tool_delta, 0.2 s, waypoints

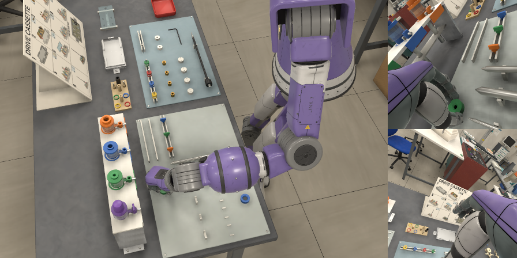R -59 661 953, 0 100 0, -99 0 11, 96, tips 15 -12 123, 21 106 124, 4 106 125, -13 107 122. L -90 1126 564, 0 100 -1, 85 0 -52, 22, tips 15 -27 125, 24 -64 125, 6 -63 126, -10 -40 66. Base. Camera 1141, 0 82 57, 100 0 0

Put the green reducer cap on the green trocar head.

R500500500500500500500 L500500492500500500485t500493498i500501500m500502498r500500497 B500500500
